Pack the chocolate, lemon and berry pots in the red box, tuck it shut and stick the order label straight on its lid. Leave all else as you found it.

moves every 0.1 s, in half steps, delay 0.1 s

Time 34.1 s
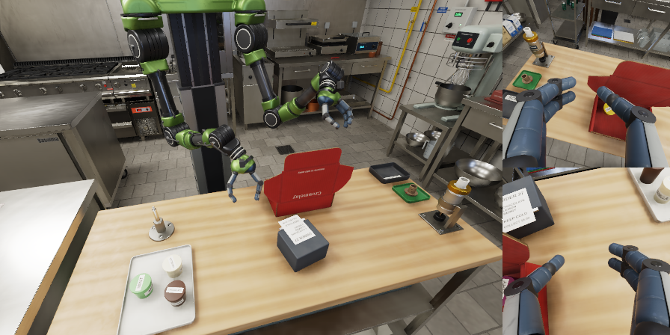C535 R494641399506574433400499491063t500460645i512540647m488539646e416624494 L586590442531558424407500462030t500524646i512477646m488477646e535618528

R412502393506494501500
R414502391506494501500
R417500389504494501500
R419500390504494501500
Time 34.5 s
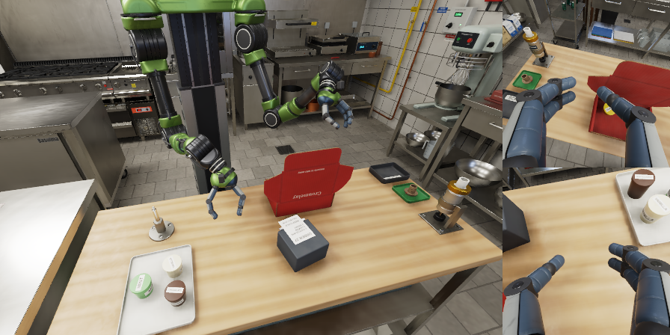C535 R479641381508577437401500487063t500460645i512540647m488539646e415622486 L586590442531558424407500462030t500524646i512477646m488477646e535618528

R419500390506496501500
R419500390506496501500
R419500390506496501500
R421498390506494501500
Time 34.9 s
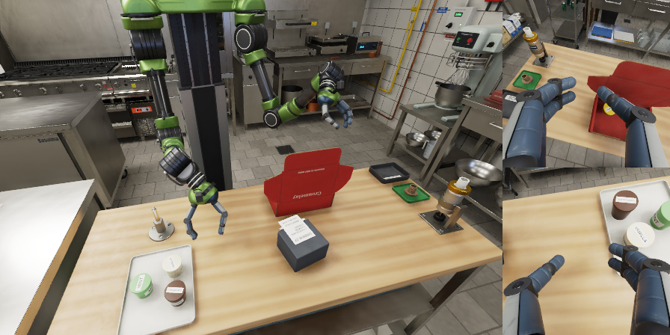C535 R466642363510579440401500483063t500460645i512540647m488539646e415618473 L586590442531558424407500462030t500524646i512477646m488477646e535618528

R421498390506494501500
R426498397506494501500
R434498410
R452498437
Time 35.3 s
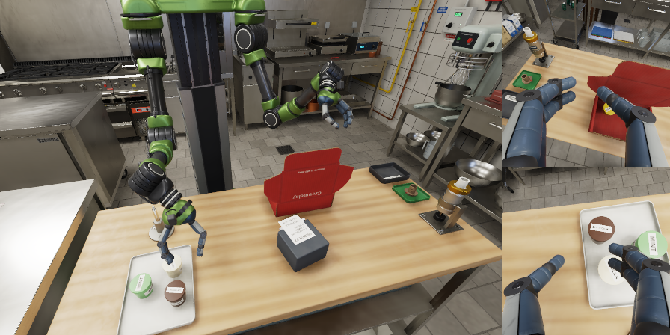C535 R452642344512581443402500480063t500460645i512539647m488539646e412610456 L586590442531558424407500462030t500524646i512477646m488477646e535618528

R473498466
hold
R496496499500500500500
hold
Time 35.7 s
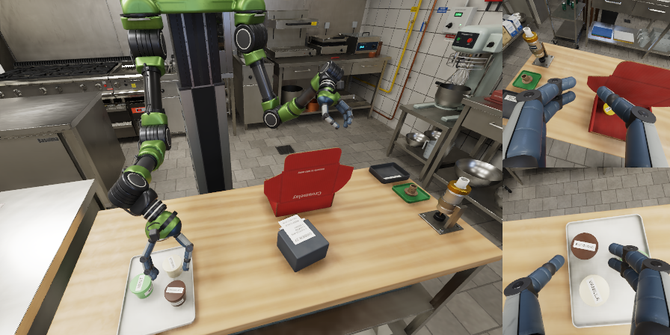C535 R446642335512582444402500479063t500460645i512540647m488539646e410604449 L585590442531558424407500462030t500524646i512477646m488477646e535618528

R500498502
R500502500t500498500i500502500m500502500
R503520490
R507540481t500498500m500502500
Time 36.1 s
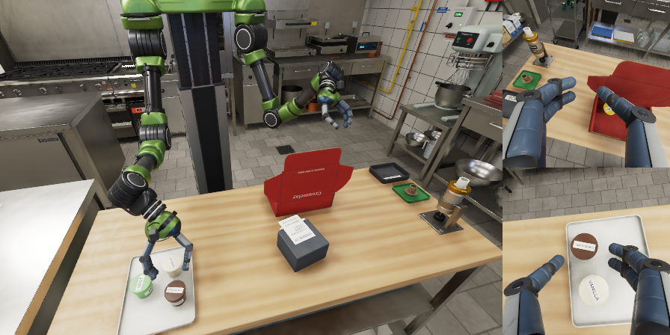C535 R446642335512582444402500479063t500459645i512540647m488539646e410604448 L586590442531558424407500462030t500524646i512477646m488477646e535618528

R508556475
R508560475
R505556478
R504548484
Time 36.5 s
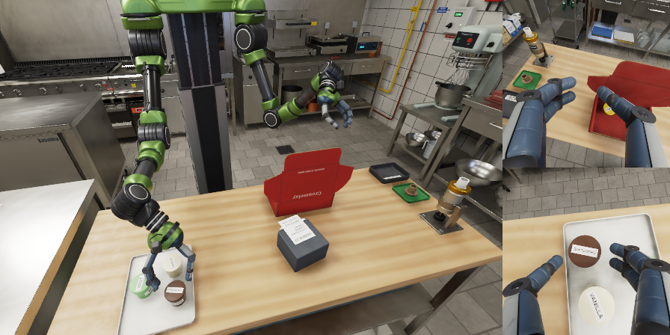C535 R448650331512582444402500479066t500458645i512541647m488541646e411601445 L586590442531558424407500462030t500524646i512477646m488477646e535618528

R501532492
hold
hold
hold
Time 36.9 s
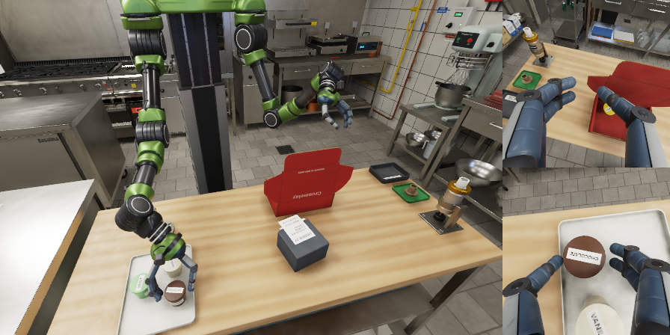C535 R448657329512582444402500479066t500458645i512541647m488541646e412598441 L586590442531558424407500462030t500524646i512477646m488477646e535618528

hold
hold
R500498502
hold
R502498502
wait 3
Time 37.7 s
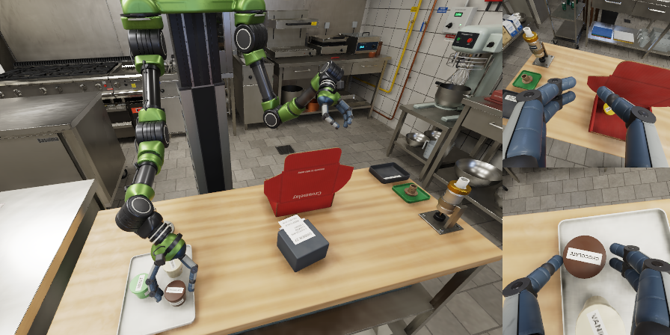C535 R448657329512582444402500479066t500458645i512541647m488541646e412597441 L586590442531558424407500462030t500524646i512477646m488477646e535618528

Rt500504500i500496500m500496500
Rt500505500i500495500m500495500
Rt500505500i500495500m500495500
Rt500505500i500495500m500495500
Rt500505500i500495500m500495500
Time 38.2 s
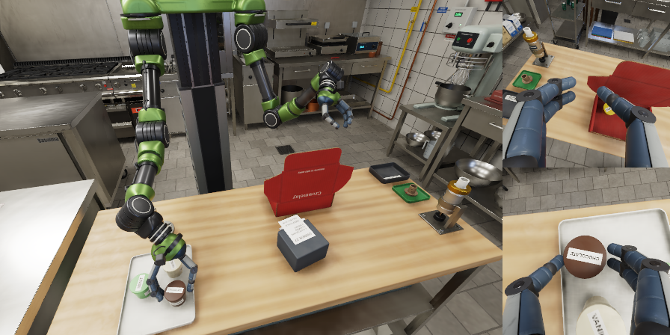C535 R448657329512582444402500479058t500462645i512537647m488537646e412597441 L586590442531558424407500462030t500524646i512477646m488477646e535618528

Rt500505500i500495500m500495500
Rt500505500i500495500m500495500
Rt500501500i500499500m500495500
Rt500499500m500495500
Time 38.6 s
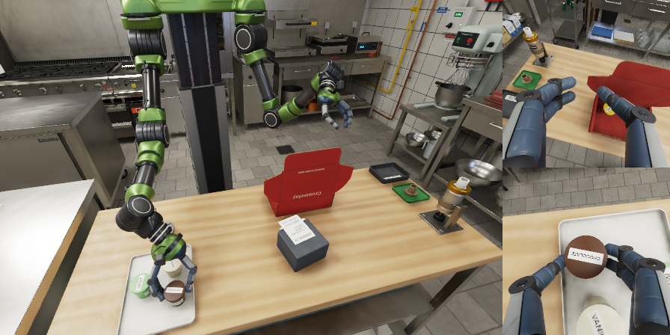C535 R448657329512582444402500479049t500467646i512533647m488532647e412597441 L586590442531558424407500462030t500524646i512477646m488477646e535618528

Rm500499500
Rt500505499i500497499m500499500
Rt500509498i500494499m500497499
R500492502
R498468502m500496499
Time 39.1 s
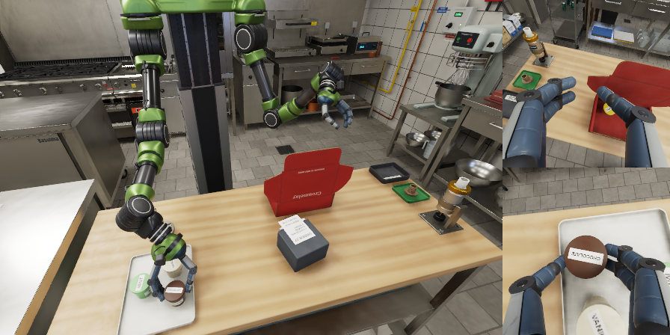C535 R448657329512582444402500479046t500468645i512532647m488530647e412597441 L586590442531558424407500462030t500524646i512477646m488477646e535618528

R499440504t500506499i500494499m500495499
R499416506
R504404513
R523416540500498500500
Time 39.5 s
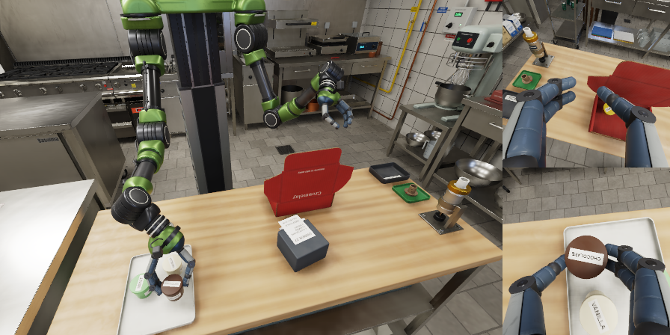C535 R448648329512582444402500479046t500468645i512532647m488530646e412599443 L585590442531558424407500462030t500524646i512477646m488477646e535618528

R543436571
R560464601
R569478615500498500500
R572488621
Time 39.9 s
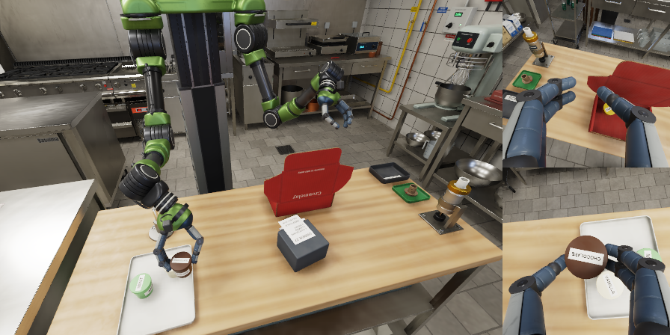C535 R456638341513582444402500478046t500468645i512532647m488529646e414605450 L585590442531558424407500462030t500524646i512477646m488477646e535618528

R572490621500496500500
R572492621
R572492621
R572492619500498500500
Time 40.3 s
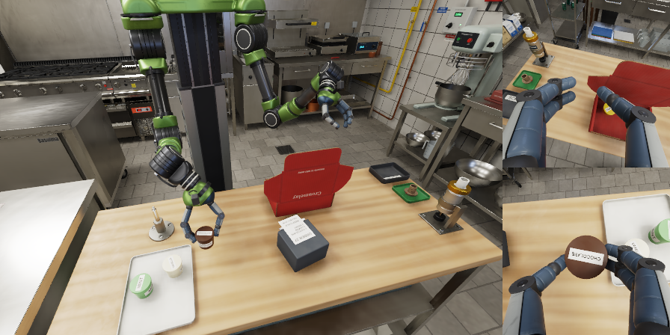C535 R469636361513582444403500477046t500468645i512532647m488529646e416614465 L586590442531558424407500462030t500524646i512477646m488477646e535618528

R572492619
R574492620500496500500
R576494620
R576494618
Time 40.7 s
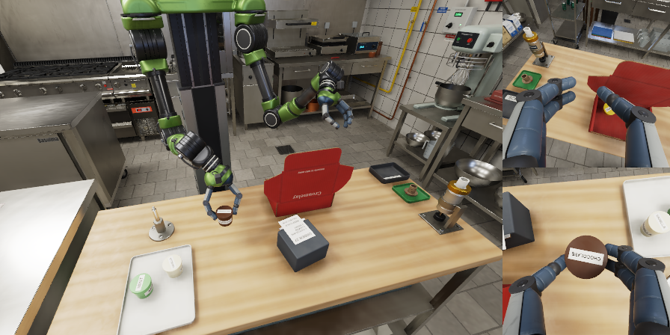C535 R481635381514582444403500475046t500468645i512532647m488529646e418619478 L586590442531558424407500462030t500524646i512477646m488477646e535618528

R579494616500496500500
R583494611
R590496606
R599496597500498498500
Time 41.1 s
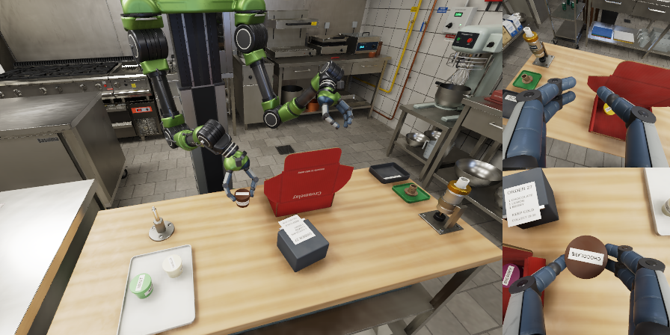C535 R496634400514582444403499474046t500468645i512532647m488529646e419622487 L586590442531558424407500462030t500524646i512477646m488477646e535618528

R607498590
R614498583500496498500
R617498575
R619500569500496500500
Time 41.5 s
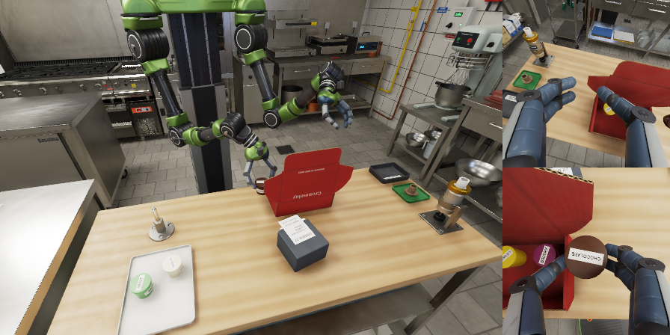C535 R514634415515582444404500473046t500468645i512532647m488529646e424621490 L586590442531558424407500462030t500524646i512477646m488477646e535618528

R622502566
R624502564500496500500
R621504559
R608504554500496498500
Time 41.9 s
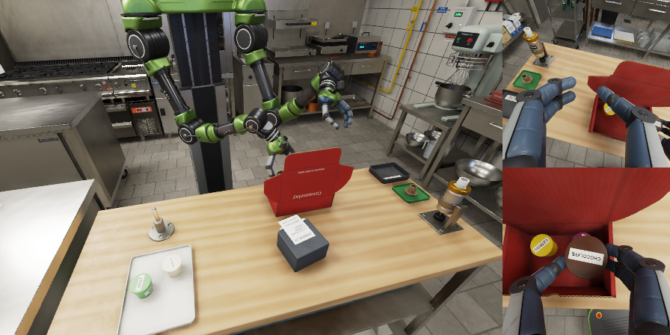C535 R536635425516582445404499471046t500468645i512532647m488529646e436618490 L586590442531558424407500462030t500524646i512477646m488477646e535618528

R589504545
R555500528
R524498514
R505498505
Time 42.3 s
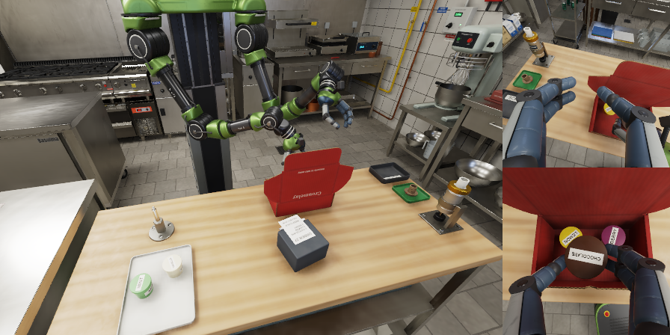C535 R550636432517582445405499470046t500468645i512532647m488529646e446613490 L586590442531558424407500462030t500524646i512477646m488477646e535618528

R498498502
hold
hold
hold
hold
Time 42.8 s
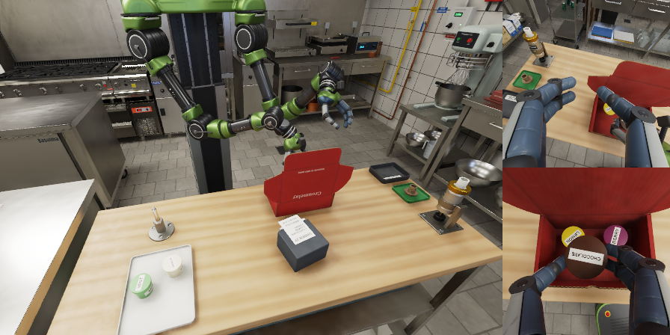C535 R551636432517582445405500470046t500468645i512532647m488529646e447612490 L586590442531558424407500462030t500524646i512477646m488477646e535618528

R496498499
R494498499
hold
hold
hold
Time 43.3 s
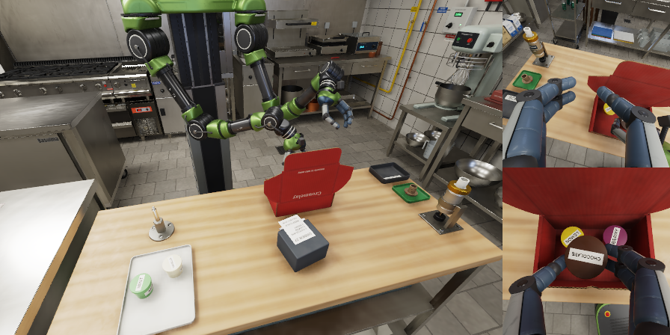C535 R550636432517582445405500470046t500468645i512532647m488529646e447613490 L586590442531558424407500462030t500524646i512477646m488477646e535618528

R498520498
R499542492
R497564490
R497572492
R497572495
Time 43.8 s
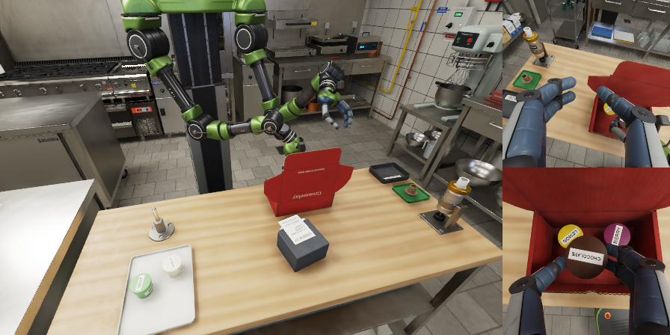C535 R550642431517582445405500470046t500468645i512532647m488529646e446613489 L586590442531558424407500462030t500524646i512477646m488477646e535618528

R498568500
R498556502
R498542502
R498524502
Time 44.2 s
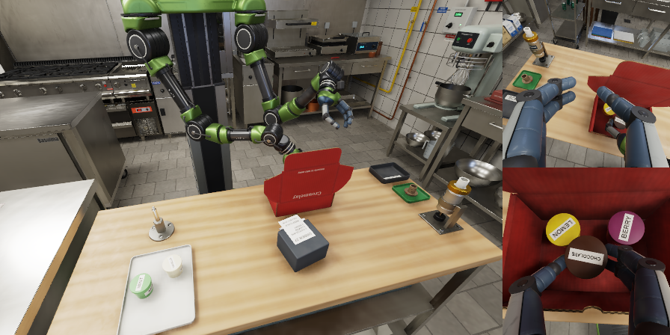C535 R550654430517582445405500470046t500468645i512532647m488529646e445614490 L586590442531558424407500462030t500524646i512477646m488477646e535618528

hold
hold
hold
hold
